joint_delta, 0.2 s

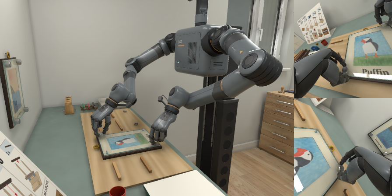R joints 54 32 -84 87 17 -55 69, 604 3 45, 9 -12 -99, 93 35 5, 13, tips 16 26 123, 25 67 125, 6 44 68, -13 42 60. L joints 33 70 -92 133 -2 -77 131, 387 184 43, 4 -14 -99, -86 -50 3, 14, tips 16 -25 124, 25 -67 125, 6 -44 69, -13 -41 62. Torso joints 729. Base. Camera 735 886 425, -38 -89 -23, -92 39 0

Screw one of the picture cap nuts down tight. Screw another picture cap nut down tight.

R524544438518429632373494t501504501i500496500m500500508r500499507 L424455555491478417710492t500495500i499505500m500500506r500501505 B500500500
